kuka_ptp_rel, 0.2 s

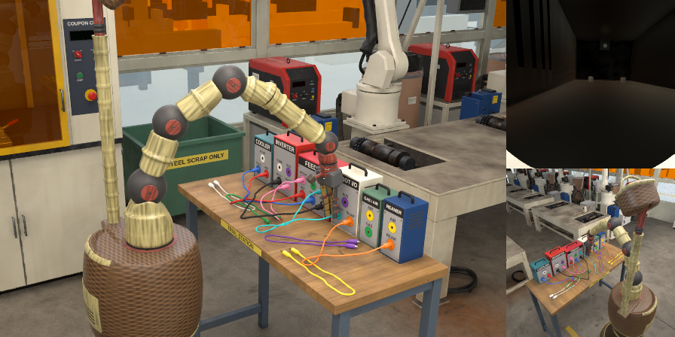R joints 14 22 26 82 4 42 -21, 677 -152 69, 16 1 -99, 6 -100 0, 16. Torso joints 173. Base. Camera -618 -1742 958, 49 81 -34, 86 -51 1

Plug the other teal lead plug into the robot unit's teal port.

PTP_REL {A1 0.03, A2 -0.51, A3 0.26, A4 0.92, A5 -0.64, A6 0.62, A7 0.30}
GRIP(0.0)
